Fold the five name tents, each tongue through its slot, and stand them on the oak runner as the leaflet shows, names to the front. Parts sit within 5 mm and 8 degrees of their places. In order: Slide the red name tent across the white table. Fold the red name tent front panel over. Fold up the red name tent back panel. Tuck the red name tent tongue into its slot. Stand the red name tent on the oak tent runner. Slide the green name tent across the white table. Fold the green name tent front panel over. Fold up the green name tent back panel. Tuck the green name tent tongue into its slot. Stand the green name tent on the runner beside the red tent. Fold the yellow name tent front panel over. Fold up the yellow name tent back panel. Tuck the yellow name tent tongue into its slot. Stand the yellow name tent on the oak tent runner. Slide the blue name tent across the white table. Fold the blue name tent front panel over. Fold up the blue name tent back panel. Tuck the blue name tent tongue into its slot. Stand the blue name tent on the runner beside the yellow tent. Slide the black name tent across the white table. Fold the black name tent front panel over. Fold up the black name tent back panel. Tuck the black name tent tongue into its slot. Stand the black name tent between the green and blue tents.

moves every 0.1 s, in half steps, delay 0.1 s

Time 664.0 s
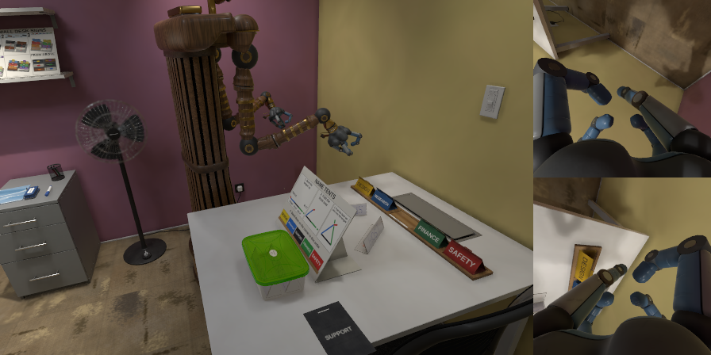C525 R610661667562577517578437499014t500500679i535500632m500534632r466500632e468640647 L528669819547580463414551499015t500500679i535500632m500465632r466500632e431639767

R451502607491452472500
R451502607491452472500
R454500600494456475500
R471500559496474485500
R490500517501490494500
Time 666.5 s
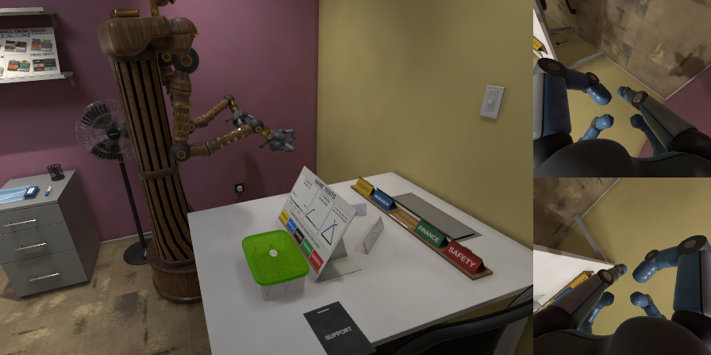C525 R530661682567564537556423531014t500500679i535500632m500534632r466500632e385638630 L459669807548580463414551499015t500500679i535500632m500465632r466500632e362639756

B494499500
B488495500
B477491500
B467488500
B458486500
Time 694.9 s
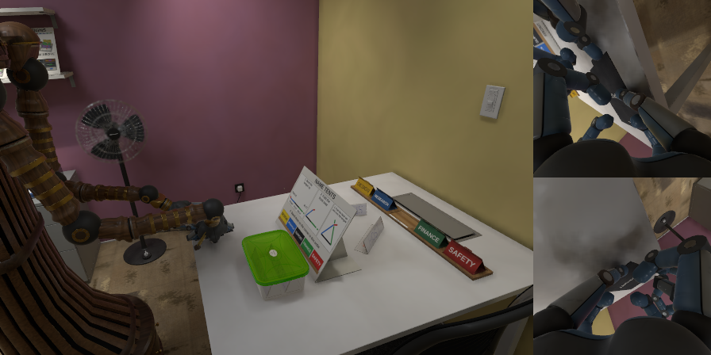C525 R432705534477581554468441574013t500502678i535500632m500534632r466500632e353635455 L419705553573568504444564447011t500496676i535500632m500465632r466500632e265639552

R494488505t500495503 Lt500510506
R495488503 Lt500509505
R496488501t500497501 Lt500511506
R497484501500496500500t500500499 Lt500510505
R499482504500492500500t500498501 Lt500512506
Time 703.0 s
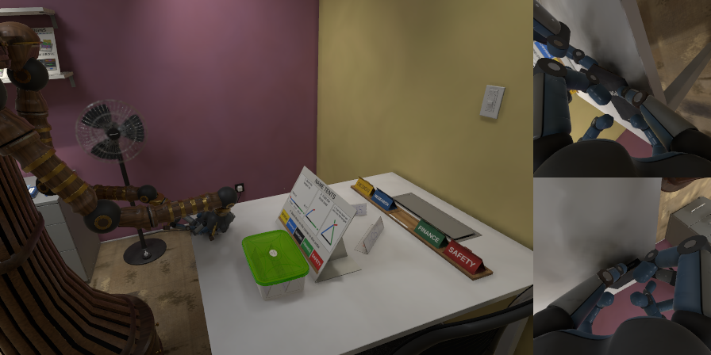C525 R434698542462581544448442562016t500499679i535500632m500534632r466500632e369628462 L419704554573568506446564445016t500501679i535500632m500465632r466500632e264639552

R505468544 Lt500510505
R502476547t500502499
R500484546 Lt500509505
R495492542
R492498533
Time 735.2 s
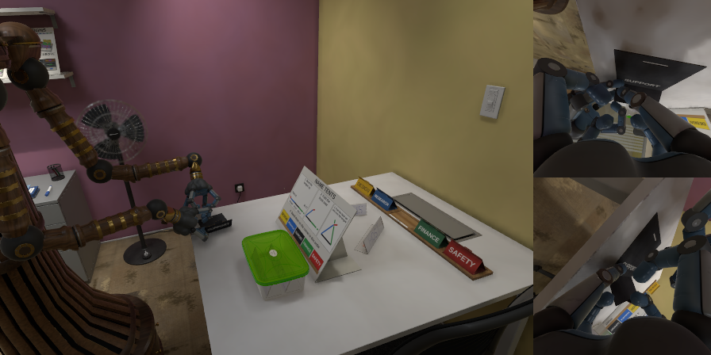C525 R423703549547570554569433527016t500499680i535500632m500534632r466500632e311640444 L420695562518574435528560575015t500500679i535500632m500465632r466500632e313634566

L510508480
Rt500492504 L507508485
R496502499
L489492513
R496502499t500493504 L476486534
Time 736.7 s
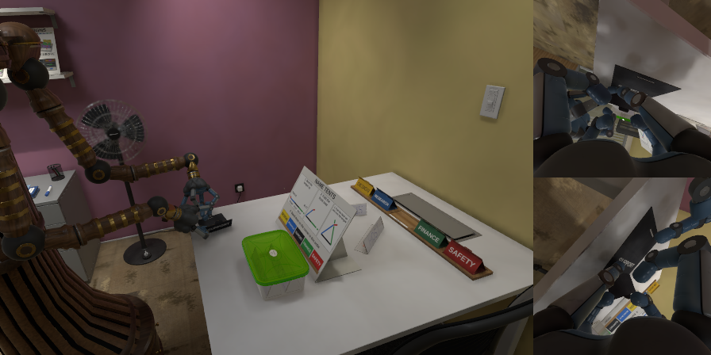C525 R424700549546571553569434528020t500495682i535500632m500534632r466500632e312640445 L417697572524573436505564576015t500500679i535500632m500465632r466500632e308635568

R488490484500498500500t500504497 L504498501497482510500
R473494473502494501500 L502498501498482508500
R467496466506494502500 L502498501498482508500
R469496465506494502500 L504498501498482508500
R484492465504494501500 L504500501496484507500
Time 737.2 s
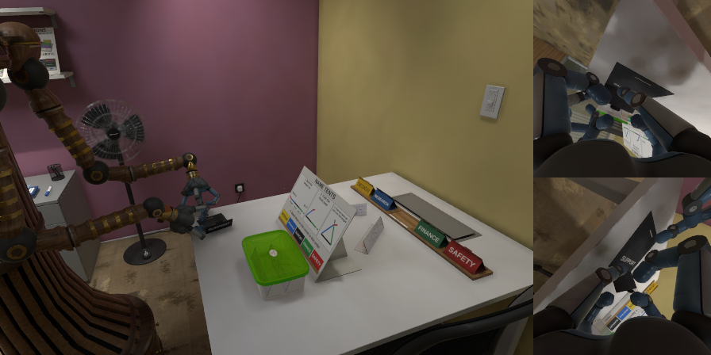C525 R419698543544570557569434529015t500499678i535500632m500534632r466500632e305639440 L418697573529574439486566574015t500500679i535500632m500465632r466500632e306636567

R503490465504494501500 L504500501496484507500e502500492
R510488468504494501500 L504500501497482510500
R510488468504494501500 L504498501497482510500
R520490471504494501500 L503498503498484508500
R531492474504494501500 L502498501498484508500
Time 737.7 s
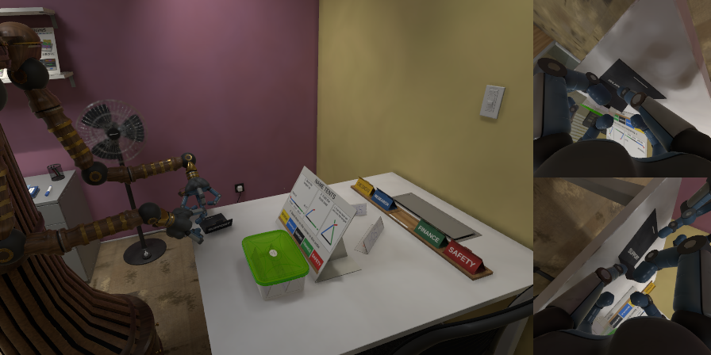C525 R420695534540568561568433530015t500499678i535500632m500534632r466500632e303638438 L420697574532574441469567568015t500500679i535500632m500465632r466500632e305636565

R536494478506494502500 L504498501498482508500
R539492483506494502500 L505498504498482508500
R542494492503494503500 L504498501497484510500
R547496504504494501500 L504498501497484510500
R547498511504494501500 L504498501498482508500
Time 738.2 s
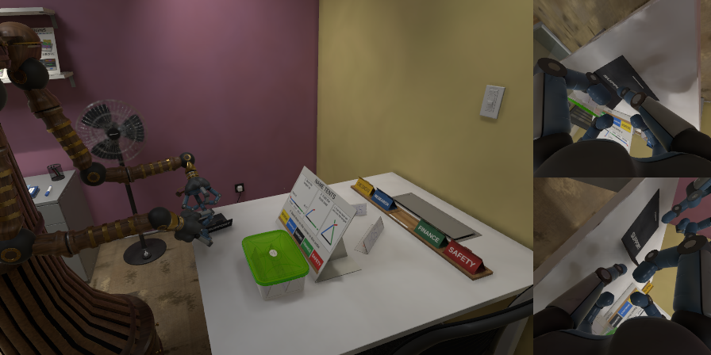C525 R431694531535566567567433531015t500499678i535500632m500534632r466500632e313640442 L421697575535576445452565559015t500500679i535500632m500465632r466500632e304636565

R543496510504494501500 L504498501496484507500
R526496504 L502498501497490503500
R506498500
hold
hold
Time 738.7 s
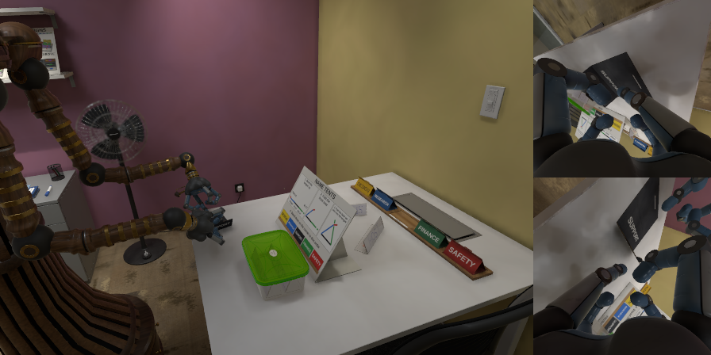C525 R439694532532565569567433532015t500499678i535500632m500534632r466500632e319640445 L422697575537576447444564553015t500500679i535500632m500465632r466500632e303637564

hold
hold
L497498501
R497500501
hold
hold
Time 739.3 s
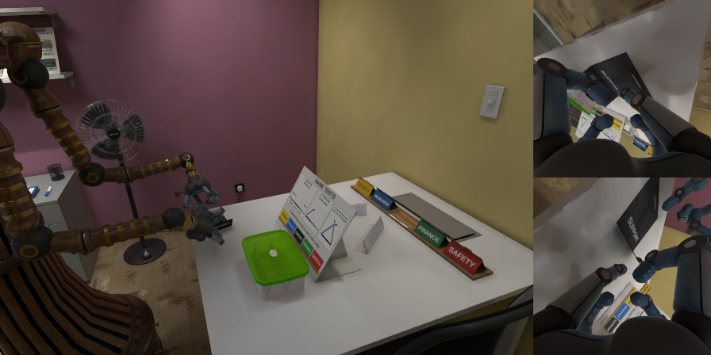C525 R438694533532565569567433532015t500499678i535500632m500534632r466500632e319640445 L422697575537576447444564553015t500500679i535500632m500465632r466500632e303637565

L498500499
hold
R507498504500498500500 L500498500499496502500
R523498514502496501500 L502498501498490506500
R536498520504494501500 L504500501498484508500
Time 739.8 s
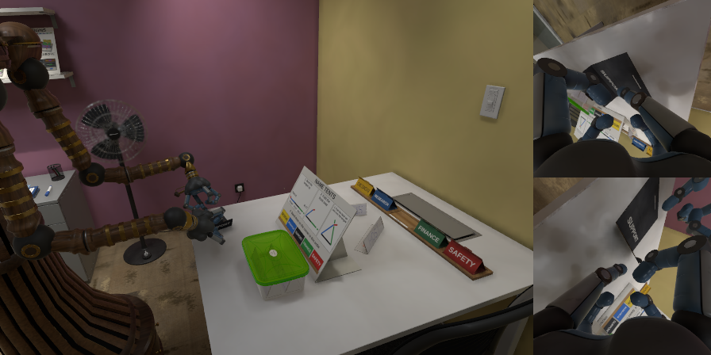C525 R441694534531564570566433533015t500499678i535500632m500534632r466500632e322640446 L422697575538577448441563550015t500500679i535500632m500465632r466500632e303637564

R539498523504494501500 L506500502497482510500
R528498517504496501500 L502498501498486508500
R510496507
hold
hold
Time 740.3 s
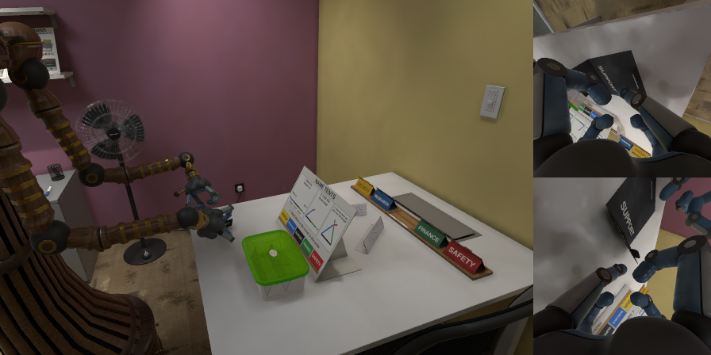C525 R447694538528563573566432533015t500499678i535500632m500534632r466500632e330640450 L423697576539578450433561543015t500500679i535500632m500465632r466500632e303637564

hold
R499500502 L500500500
R499494502498500499500 L500494500501502498500
R498464499496504499500 L500462500505510497500
R498430499494508498500 L498430499508516496500
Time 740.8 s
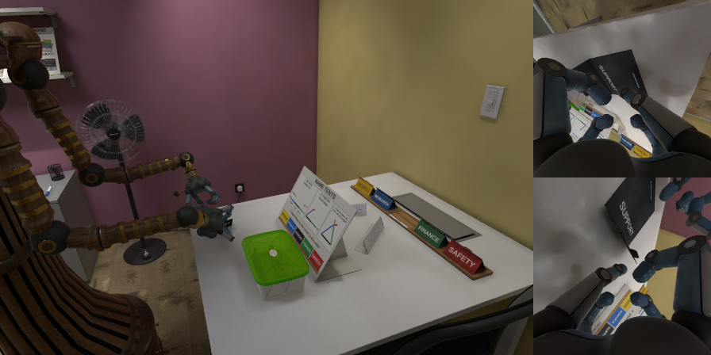C525 R447691538529564571566433533015t500499678i535500632m500534632r466500632e329640450 L423694576538578450436561546015t500500679i535500632m500465632r466500632e303637564

R496416501492510498500 L498416499508520494500
R491422503491512495500 L492420499508522494500
R470444514491512495500 L472440510508524494500
R448470525490512497500 L448464519508526494500
R433496531492512498500 L435492521508524494500
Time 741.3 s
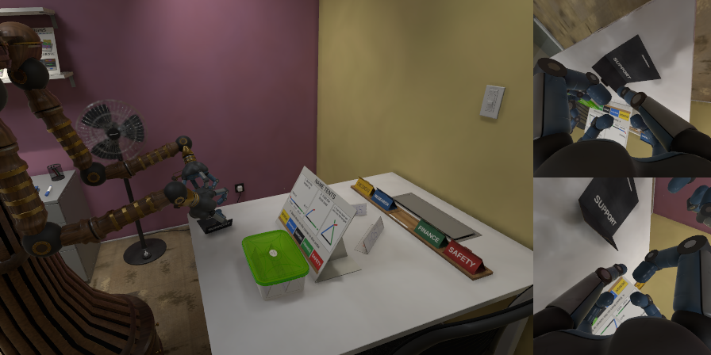C525 R441674540538569562568434531015t500499678i535500632m500534632r466500632e323640447 L417676578532580450451560564015t500500679i535500632m500465632r466500632e303637565

R426512533493510496500 L436518522506520494500
R430526530493510496500 L456540513503514497500
R442536525494508498500 L479554506
R464548516496504499500 L493560502
R483556507498502499500 L498562499
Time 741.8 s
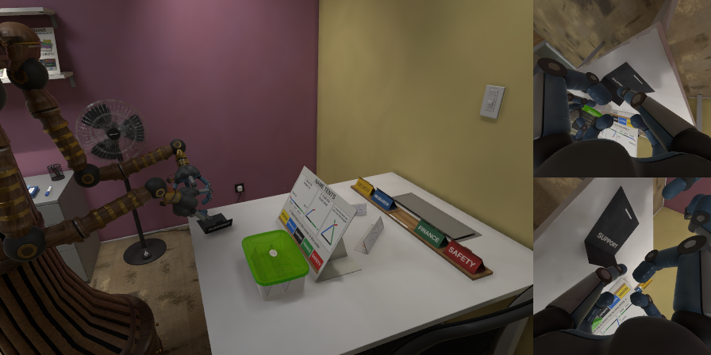C525 R425682548545571554569434530015t500499678i535500632m500534632r466500632e314640443 L407688581529581449460559570015t500500679i535500632m500465632r466500632e297638565

R494558500 L499560497
R496558499 L498554499
R499558497 L498532499
R499554497
R499532497 L498500499
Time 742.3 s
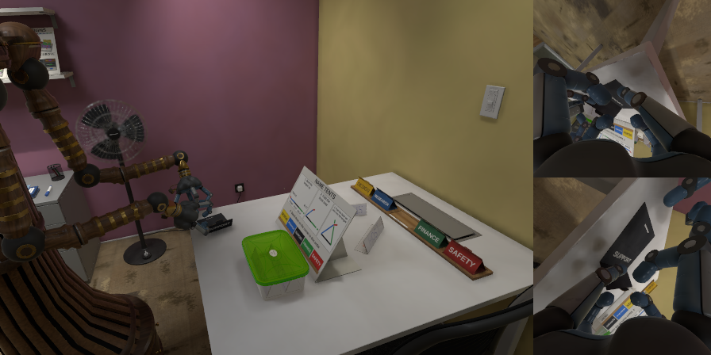C525 R425699548545571554569434530015t500499678i535500632m500534632r466500632e314640443 L408699581529581449459559570015t500500679i535500632m500465632r466500632e297638565

R499508497
hold
L499498497
hold
hold
hold
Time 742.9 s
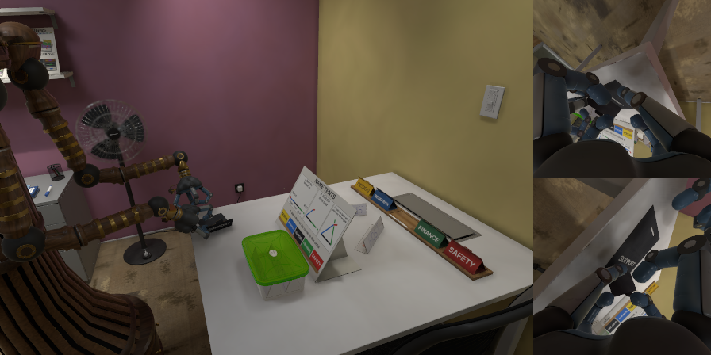C525 R425700548545571554569434530015t500499678i535500632m500534632r466500632e314640443 L407699581529581449459559570015t500500679i535500632m500465632r466500632e296638565

L499496497
hold
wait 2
R498504499 L497506501
R498510499503502499500 L497512501501502498500
R498520499 L501514496
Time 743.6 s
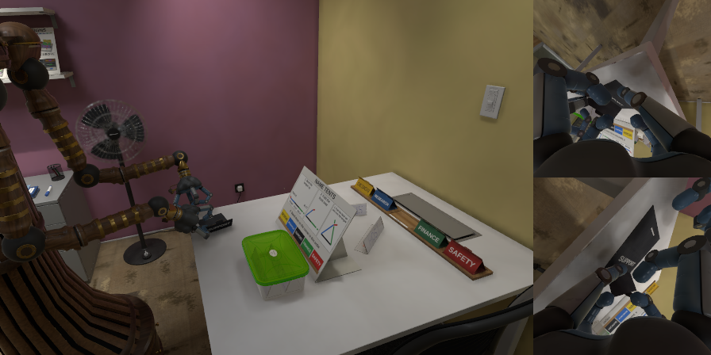C525 R425701548545571554569434529015t500499678i535500632m500534632r466500632e313640443 L407700581529581449460559570015t500500679i535500632m500465632r466500632e296638565

R498524499 L504516489
R498518499 L506518487
R499508497t500501500 L506516487
L506508487
Rt500498502 L506502487
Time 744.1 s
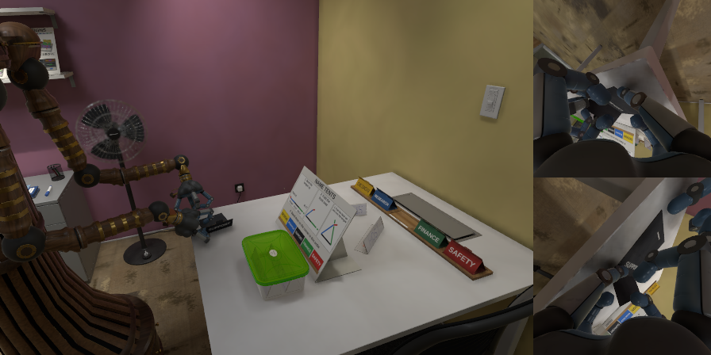C525 R425705548546570554569433528010t500504676i535500632m500534632r466500632e314640443 L409705579529581449460559570013t500498678i535500632m500465632r466500632e297638565

Rt500495503 L507500485t500503501
Rt500493504 L507500485
Rt500492504 L504494489t500504502
R498502499t500492505 L502486492
Rt500491505 L502484494
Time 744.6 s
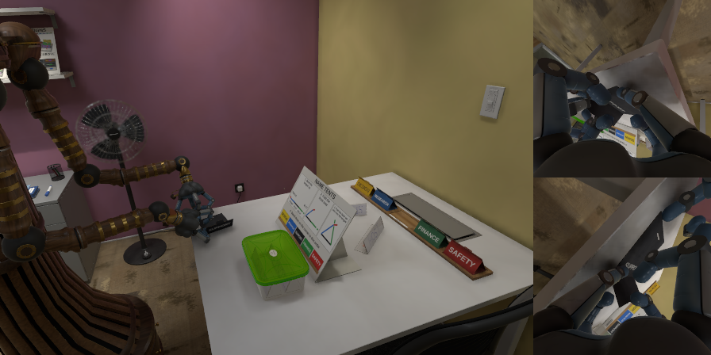C525 R425705548546570554569433528011t500504676i535500632m500534632r466500632e314640443 L410704576529581449460559571016t500501679i535500632m500465632r466500632e297638565

Rt500490505 L502484494
Rt500492504 L502482492
Rt500490505 L503480490t500497499
Rt500489505 L506476489t500496498
Rt500489506 L506474487t500494497
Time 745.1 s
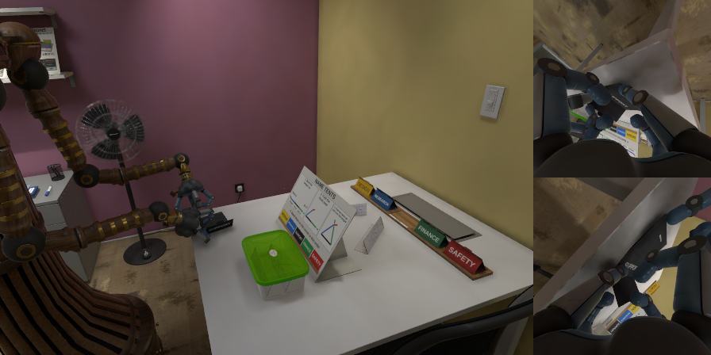C525 R425705548546570554569433528011t500503677i535500632m500534632r466500632e314640443 L411699575529581449460558571020t500505682i535500632m500465632r466500632e297638564

Rt500488506 L507472483499508496500t500494497
R496504501 L507472483499516491500t500494497
L510474482499518489500t500495497
R496502499t500488506 L509478484499518489500
Rt500488506 L499490504501518492500t500501500
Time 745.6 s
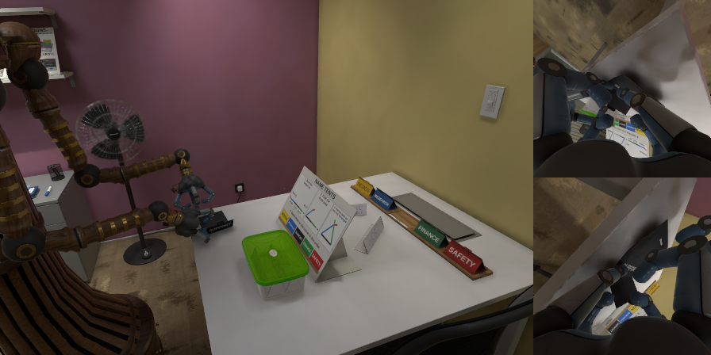C525 R425704548546570554569433528013t500501678i535500632m500534632r466500632e314640443 L413692570529579446472561574012t500497677i535500632m500465632r466500632e299638564

R496502499t500488506 L486506523501516492500t500503502
R496502499 L480526536499516489500
R496502499 L481544540499518489500
L493550521501518492500
Rt500489505 L506546500502514492500
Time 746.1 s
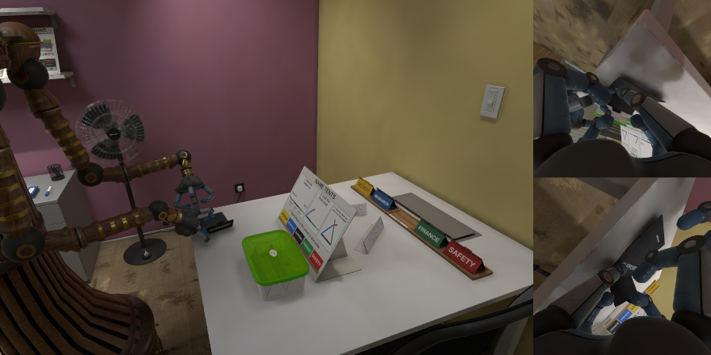C525 R425704548546570554568433528015t500499680i535500632m500534632r466500632e314640443 L410699578526576441491563577015t500500679i535500632m500465632r466500632e303637567

L506526494502508494500
hold
hold
hold
R496500499 L497498501500488506500
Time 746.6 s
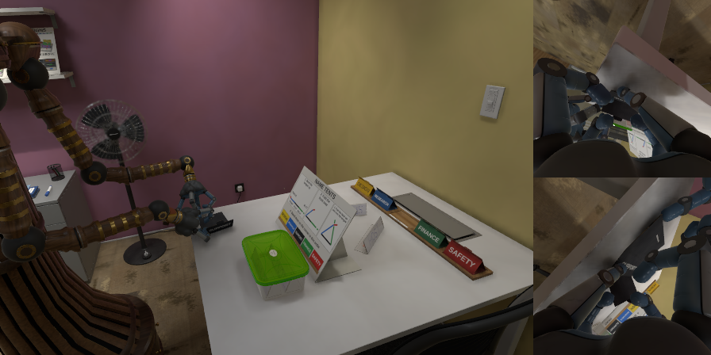C525 R425704548547570554568433528016t500499680i535500632m500534632r466500632e314640443 L411703577526576440497563578015t500500679i535500632m500465632r466500632e304636567

R497498497 L493496502500476515500
R497496495 L491494501499472516500
R500494494t500493503 L491492501499470516500
R500494494 L491492501500470515500
R499494496t500497501 L491494503500474515500
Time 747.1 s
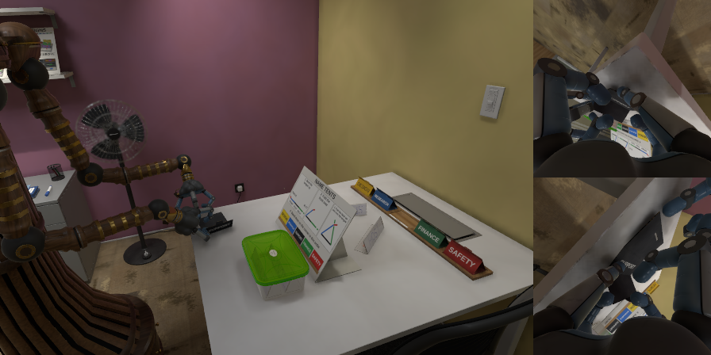C525 R425702547546570554569433528021t500493682i535500632m500534632r466500632e313640443 L410702578529579446470561574015t500500679i535500632m500465632r466500632e298638565

R499494497 L491492510499484508500
R501498498t500500499 L492490512
R500512500t500507497 L495500503500500500500
R500524500t500508496 L503512490
R498520499t500502499 L506518487
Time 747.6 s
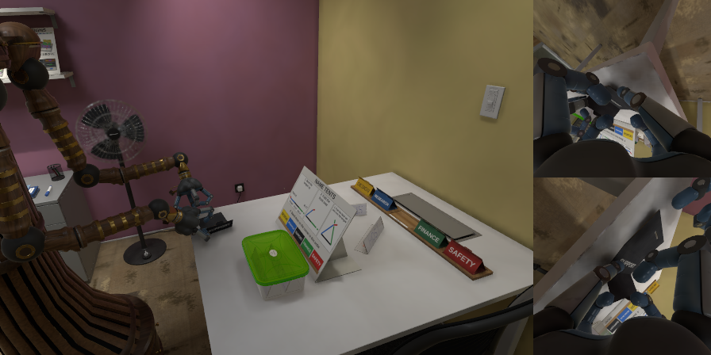C525 R425703547546570554569433528017t500498680i535500632m500534632r466500632e314640443 L408702580530581449460559570015t500500679i535500632m500465632r466500632e296638565

R499510497t500500501 L506516489
Rt500498502 L506510487
Rt500496502 L507504485
Rt500496502 L507500483
Rt500496502 L507498485
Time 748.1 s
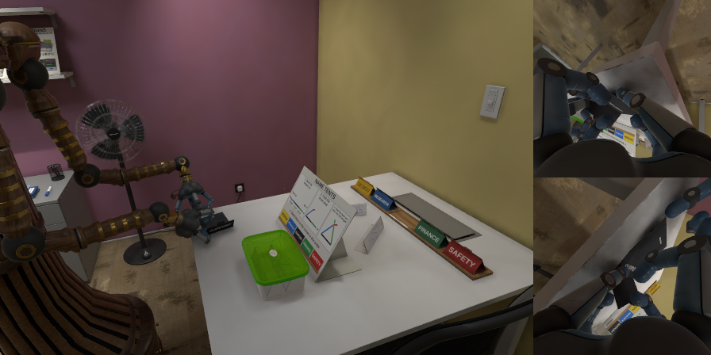C525 R425705547546570554569433528010t500505676i535500632m500534632r466500632e314640443 L410705576530581449460559570012t500497677i535500632m500465632r466500632e297638565

Rt500494503 L506494489t500504502
L502486492
Rt500492504 L502484494t500503501
Rt500491505 L502484494
Rt500490505 L502484492
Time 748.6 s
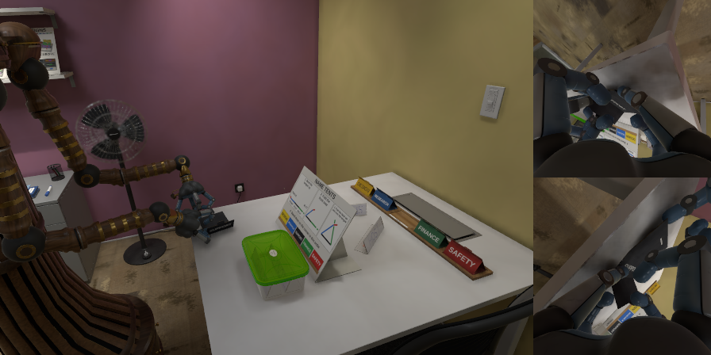C525 R425705547546570554569433528010t500504676i535500632m500534632r466500632e314640443 L412702574530581449460559570017t500502680i535500632m500465632r466500632e297638565

Rt500490505 L502480492
Rt500489506 L502476492t500499499
Rt500490505 L505474491500502500500t500498499
Rt500489506 L506474487499508496500t500499500
R498504499t500488506 L507472485501514492500t500499500
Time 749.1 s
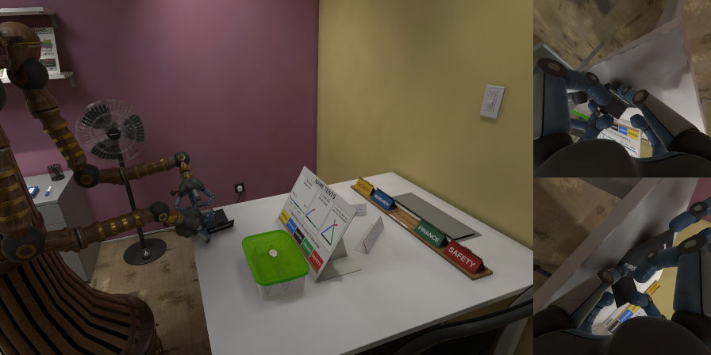C525 R426705547546570555569433528012t500503677i535500632m500534632r466500632e314640443 L413696572529581449461559571017t500502679i535500632m500465632r466500632e298638564

R498502499 L509472484501516492500t500497499
Rt500488506 L509476486499518489500
R496502499 L497490503499518489500t500497498
R496502499t500488506 L486508525501518492500
R496502499 L480528538501518492500
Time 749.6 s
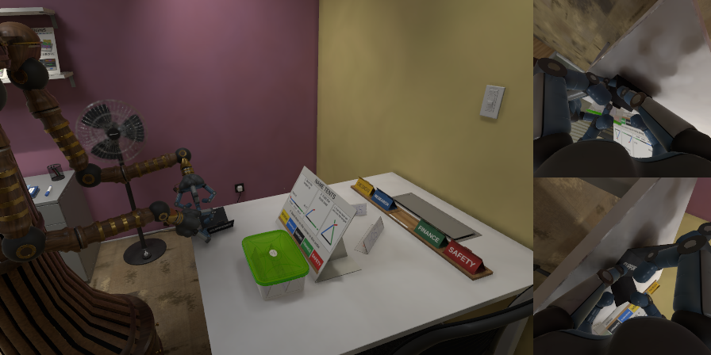C525 R426704547546570554569433528015t500500679i535500632m500534632r466500632e314640443 L414692571528578445479561576014t500499678i535500632m500465632r466500632e300637565

R496502499 L480544538501516490500t500501500e515496505
L493550521501516490500t500501501
L507544498501516492500
L506526494501508496500
L501508496503502499500
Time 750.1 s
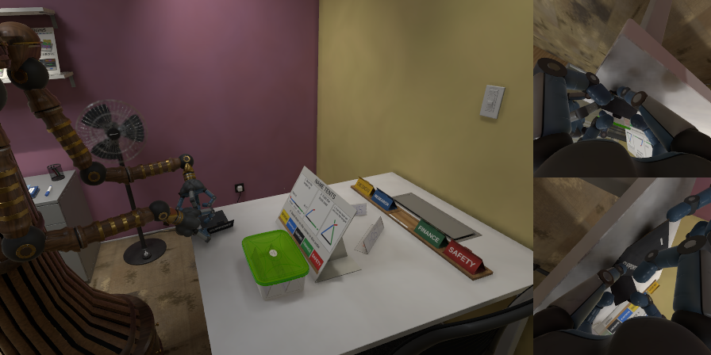C525 R426704547546570554568433528015t500499679i535500632m500534632r466500632e314640443 L412703576525576440496563578015t500500679i535500632m500465632r466500632e305636567

hold
hold
L514496490499508496500
Rt500490504 L527490481501514492500
L526478477501516490500
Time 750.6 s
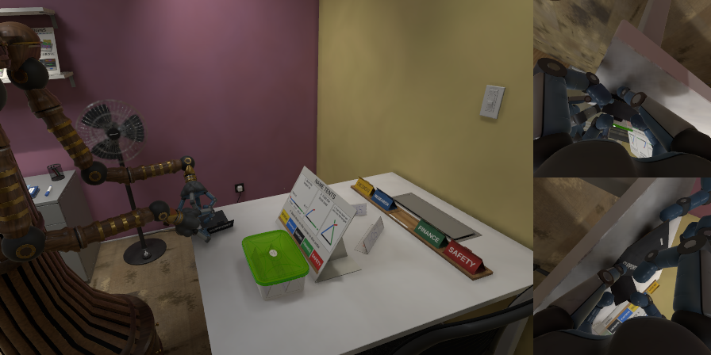C525 R426704547546570554568433528016t500499680i535500632m500534632r466500632e314640443 L414703574525575439502563578015t500500679i535500632m500465632r466500632e308635567

Rt500491504 L519466474501518490500
L518464470501518490500
Rt500492504 L519472466501516490500
L520482464501516492500
Rt500493504 L520490464501516492500
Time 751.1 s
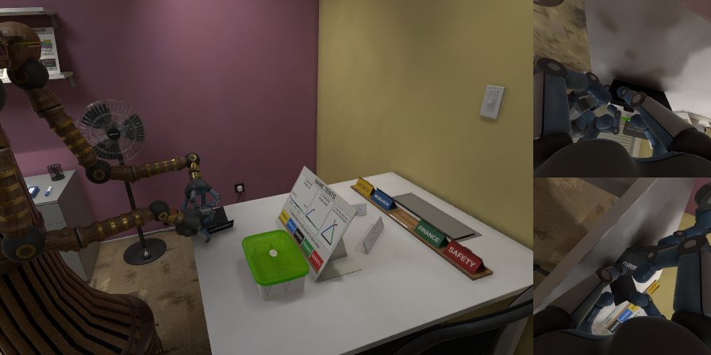C525 R426704547546570554569433528016t500498679i535500632m500534632r466500632e314640443 L420696567521574436520561577015t500500679i535500632m500465632r466500632e312634566

L520498464500510494500
L517504468
Rt500491504 L512506475
Rt500490504 L510506480
R496502499t500491504 L507506485t500501500
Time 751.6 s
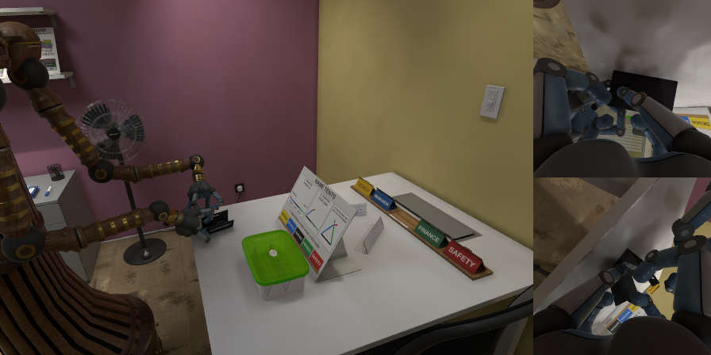C525 R426704547546570554569433528015t500500679i535500632m500534632r466500632e314640443 L424696559520573435527560576015t500500679i535500632m500465632r466500632e314633565

Rt500492504
R496502499t500493503 L489494513
R496500499 L479486533
Rt500494503 L470496547
R498498499t500494503 L468508553
